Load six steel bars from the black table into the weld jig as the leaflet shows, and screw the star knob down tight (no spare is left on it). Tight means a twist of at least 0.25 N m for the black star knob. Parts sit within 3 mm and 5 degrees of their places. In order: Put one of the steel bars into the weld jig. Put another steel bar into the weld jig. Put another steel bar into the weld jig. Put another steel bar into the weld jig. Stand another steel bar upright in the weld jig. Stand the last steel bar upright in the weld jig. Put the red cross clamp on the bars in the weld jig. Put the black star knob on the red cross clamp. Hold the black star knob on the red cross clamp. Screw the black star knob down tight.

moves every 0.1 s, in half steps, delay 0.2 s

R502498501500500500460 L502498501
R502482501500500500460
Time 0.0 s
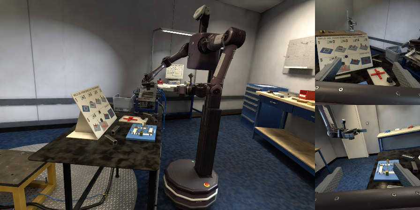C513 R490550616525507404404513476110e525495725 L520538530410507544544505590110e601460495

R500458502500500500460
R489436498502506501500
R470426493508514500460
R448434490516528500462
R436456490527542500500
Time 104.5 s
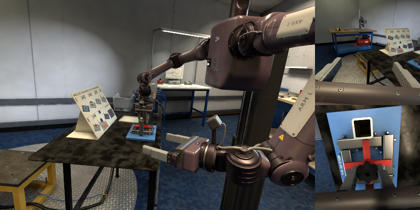C513 R485597525500600500400500502039e535493567 L507553363415507552553504585110e585476320

R502500500500502500500
R502500501500534500500
R502500501500576502500
R502500501500600502500
R502500501500606500500
R502500501500608500500
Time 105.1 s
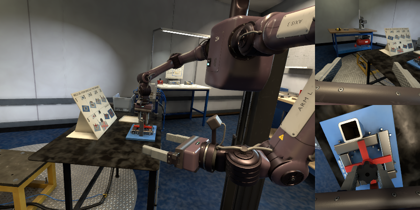C513 R485597525500600500404500530039e536494567 L507553363415507552553504585110e585476320

R500500502500608500500
R500500500500606500500
R500500500500606500500e500506498
R500500500500608500500
R500500502500608500500
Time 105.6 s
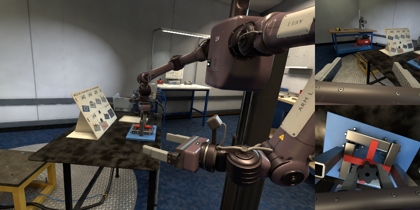C513 R485597525500600500475500597039e538497567 L507553363415507552553504585110e585476320

R500500502500608500500
R500500502500608500500
R500500500500606500500
R500500500500606500500
R500500500500608500500
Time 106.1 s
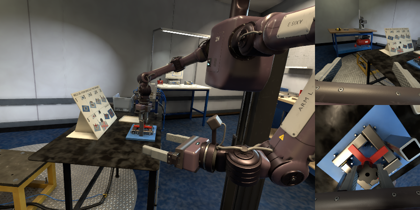C513 R485597525500600500570500572039e539500568 L507553363415507552553504585110e585476320

R500500500500608500500
R500500500500608500500e499506496
R500500500500608500500
R500500500500606500500
R500500500500606500500
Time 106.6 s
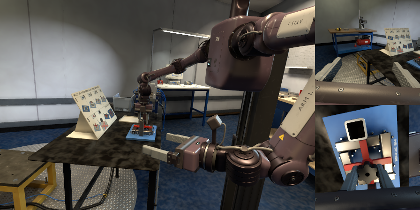C513 R485598525500600500598500478039e541503567 L507553363415507552553504585110e585476320

R500500500500608500500
R500500500500608500500
R500500500500606500500
R500500500498606500500
R500500500498586500500
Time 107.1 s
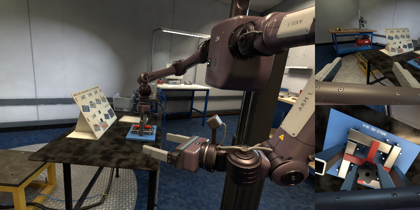C513 R485598525500600500532500405039e542506566 L507553363415507552553504585110e585476320

R500500500500556500500
R500500500500540500500
R500500500498536500500e498498500
R500500500498536500500
R500500500500534500500
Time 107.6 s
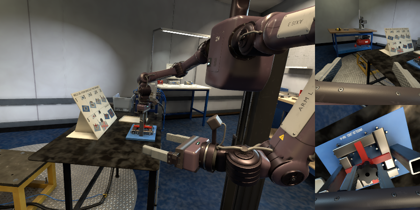C513 R485598525500600500464501407039e543509566 L507553363415507552553504585110e585476320

R500500500500524500500
hold
hold
R500500500498500500514
hold
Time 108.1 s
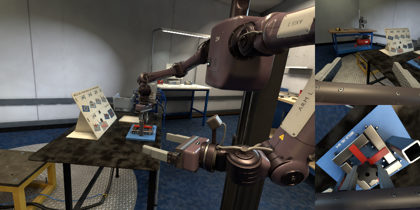C513 R485598525500600500442501419039e543509566 L507553363415507552553504585110e585476320

hold
hold
R502500501500498500500
hold
R504498501
R504498501500466500500
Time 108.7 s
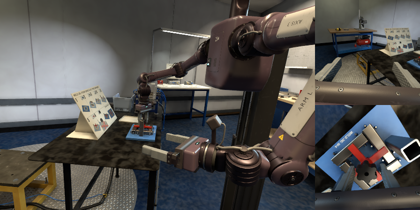C513 R485598525500600500442500419053e543509566 L507553363415507552553504585110e585476320

R502498501500418500500
R500498500500392500500
R502500500500386500500
R502500501498386500500
R502498501498386500500
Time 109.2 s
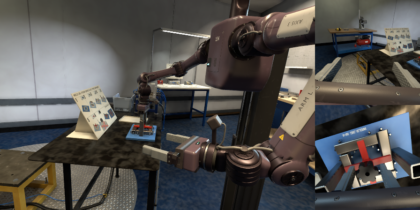C513 R485598525500600500489500401053e542507566 L507553363415507552553504585110e585476320

R502498501500386500500
R502498501500386502500e488482501
R500500502500386502500
R500500502500386500500
R502500500500386500500
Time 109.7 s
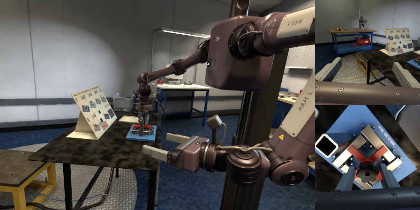C513 R485598525500600500583500445053e541504567 L507553363415507552553504585110e585476320

R502498500500386500500
R502498501500386500500
R502498501500386500500
R502498501500386500500
R502500501500386500500
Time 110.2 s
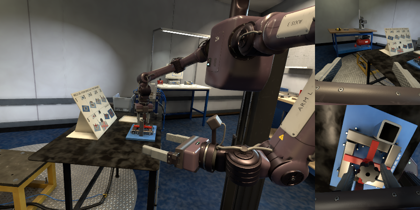C513 R485598525500600500588500548053e539501567 L507553363415507552553504585110e585476320

R500500502498386500500
R502498501498386500500e489484498
R502498501500386500500
R500498500500386502500
R502500500500386500500
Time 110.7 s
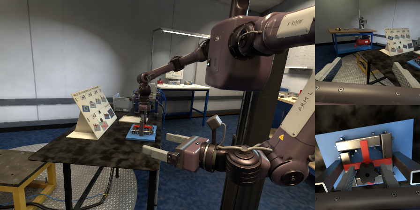C513 R485598525501600500498500600053e538497567 L507553363415507552553504585110e585476320

R502500501500386500500
R502498501498386500500
R502498501498388500500
R502498501500420500500
R502500501500466500500
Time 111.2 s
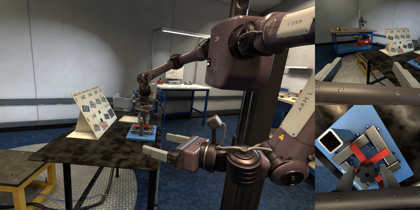C513 R485598525500600500410500544053e536494567 L507553363415507552553504585110e585476320

hold
hold
R502498501500502500460
R502498501500500500460
R500500500500500500460
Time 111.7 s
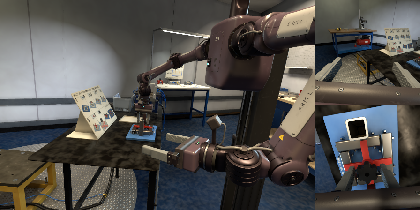C513 R485598525500600500400500509053e536493567 L507553363415507552553504585110e585476320

hold
R502498500500500500460
R500498500500500502490
R500498500500502502490
R500498500500534500490
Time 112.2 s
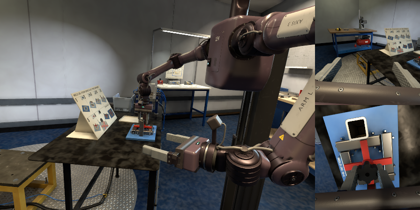C513 R485598525501600500400501510039e535494567 L507553363415507552553504585110e585476320

R500498500500580502500e500504498
R500498500500608502500
R500498502500616500500
R500498502500614502500
R500498500500614502500
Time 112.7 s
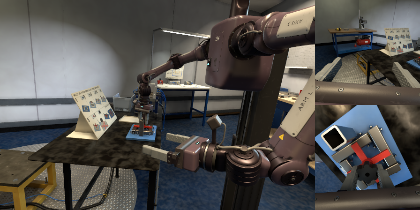C513 R485598525501600500418500557039e536494567 L507553363415507552553504585110e585476320

R500498500500614500500
R500498500500616500500
R500498500500616500500e500508498
R500498500500614500500
R500498500500614500500
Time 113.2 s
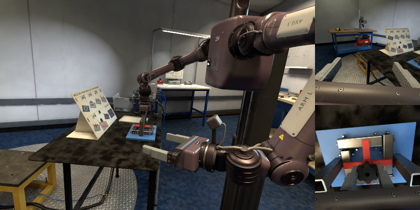C513 R485598525500600500513500599039e538498567 L507553363415507552553504585110e585476320

R500498500500616500500
R500498500500616500500
R500498500500616500500
R500498500500614500500
R502498500500614500500
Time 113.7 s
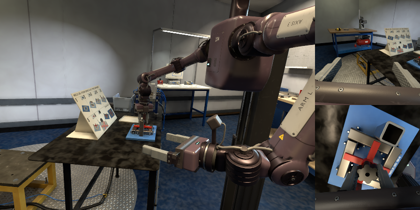C513 R485598525500600500594500534039e540501567 L507553363415507552553504585110e585476320

R502498500500616500500
R500498500500616500500e499508494
R500498500500614500500
R500498500500612500500
R502498500500592500500
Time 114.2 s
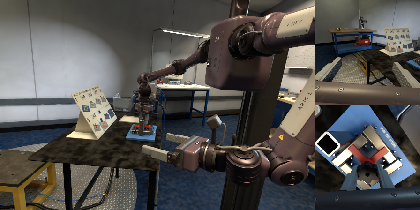C513 R485598525500600500573500432039e541504567 L507553363415507552553504585110e585476320

R502498500500562500500
R502498500498542500500
R502498500498538500500
R500498500500538500500
R500498500500538500500
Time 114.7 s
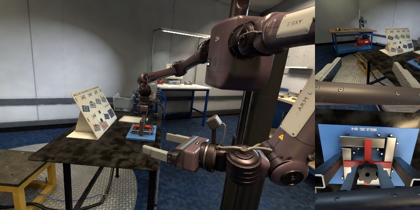C513 R485598525500600500507500400039e543507566 L507553363415507552553504585110e585476320

R500498500498538500500
R500498500498538500500
R500498500500538500500
R500498500500538500500
R500498500498538500500
